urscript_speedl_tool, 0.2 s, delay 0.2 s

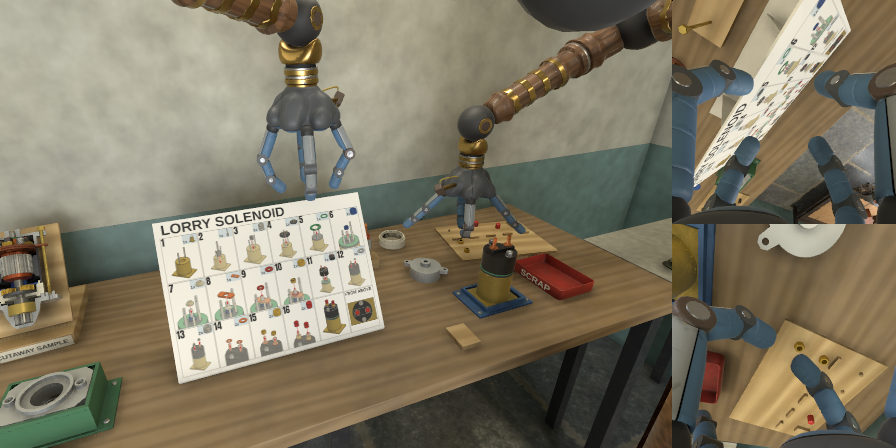R 322 465 905, 0 100 -1, 16 1 99, 27, tips 0 -24 163, 145 0 159, 0 23 163, -143 0 161. L -62 249 713, 0 100 0, 99 0 16, 83, tips 0 51 179, 52 0 179, 0 -51 178, -52 0 179. Base. Camera 569, -1 43 90, 100 3 0

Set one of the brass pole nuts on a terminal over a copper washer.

speedl(in_tool([-0.034, 0.103, 0.091, 0.00, 0.00, 0.29]), a=5) # right
rq_move(219) # right
set_thumb([0.000, 0.000, 0.000]) # right
set_index([0.000, 0.000, 0.000]) # right
set_middle([0.000, 0.000, 0.000]) # right
set_ring([0.000, 0.000, 0.000]) # right
speedl(in_tool([0.000, 0.000, 0.000, 0.00, 0.00, 0.00]), a=5) # left
rq_move(146) # left
set_thumb([0.000, 0.000, 0.000]) # left
set_index([0.000, 0.000, 0.000]) # left
set_middle([0.000, 0.000, 0.000]) # left
set_ring([0.000, 0.000, 0.000]) # left
set_base([0.000, 0.000, 0.00])
